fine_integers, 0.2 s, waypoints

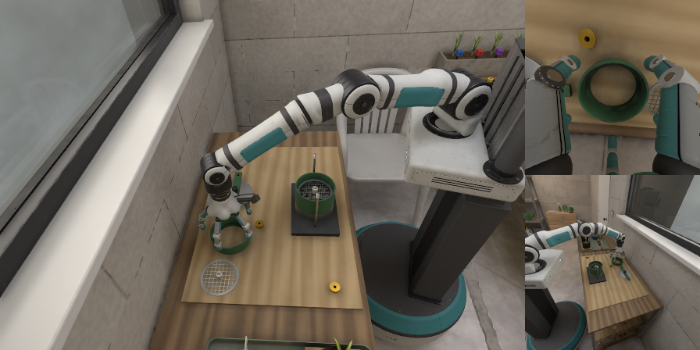R 655 426 85, 0 0 -100, 54 84 0, 147, tips 0 -82 146, 77 -25 146, 48 66 146, -48 66 147, -78 -25 146. Base. Camera 299 939 903, 28 -65 -70, -94 -33 -6
65476,42567,8542,8753,30168,-79,14734,0,-8179,14644,7692,-2475,14635,4775,6588,14626,-4819,6617,14681,-7797,-2526,14639,0,0,0

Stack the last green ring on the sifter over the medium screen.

65476,42567,8142,8770,30137,-28,14660,0,-8083,14663,7734,-2478,14625,4800,6545,14616,-4793,6607,14600,-7732,-2473,14605,12,2,-2
